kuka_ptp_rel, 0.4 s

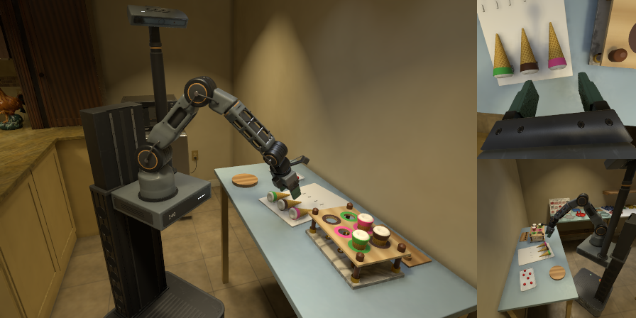R joints -23 32 102 35 29 -67, 523 257 1010, 21 39 -90, 88 -47 0, 66. Torso joints 580. Base. Camera 863 -665 1522, -50 79 -37, 84 54 1

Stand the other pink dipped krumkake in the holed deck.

PTP_REL {A1 -0.62, A2 6.75, A3 -1.35, A4 6.68, A5 -4.21, A6 -7.37}
